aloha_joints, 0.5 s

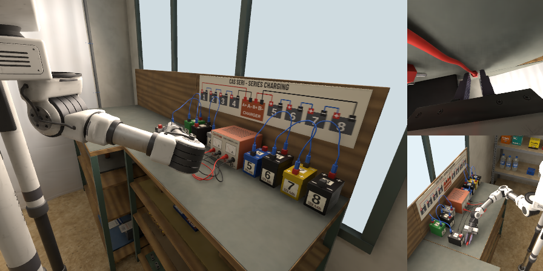R joints 48 76 -104 118 104 -34 139, 623 281 15, -6 83 -55, -100 -7 0, 22. Torso joints 658. Base. Camera 236 -636 410, 59 74 -33, 79 -61 4
[0.841, 1.325, -1.816, 2.058, 1.821, -0.601, 2.429, 0.20, 0.658, 0.000, 0.000, 0.000]

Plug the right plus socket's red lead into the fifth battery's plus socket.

[0.841, 1.327, -1.817, 2.059, 1.818, -0.597, 2.435, 0.00, 0.658, 0.000, 0.000, 0.000]
